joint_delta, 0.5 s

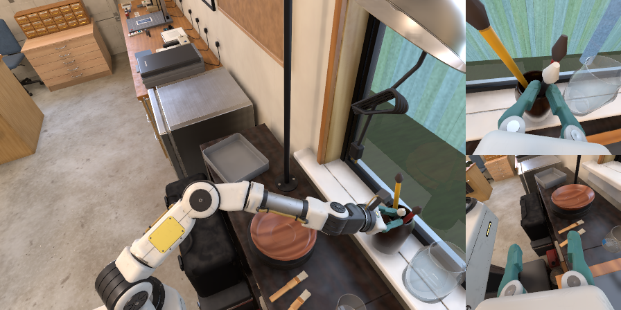R joints 81 21 71 145 60 52 34, 322 -55 258, 10 89 -45, 99 -9 6, 72. L joints 25 63 58 70 57 -22 -115, 751 92 302, 91 -15 -39, -24 -95 -22, 10. Torso joints 733. Camera 299 -168 987, 15 69 -70, 93 -34 -13

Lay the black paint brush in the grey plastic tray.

R501500501500500500499500 L489437490499631498419490
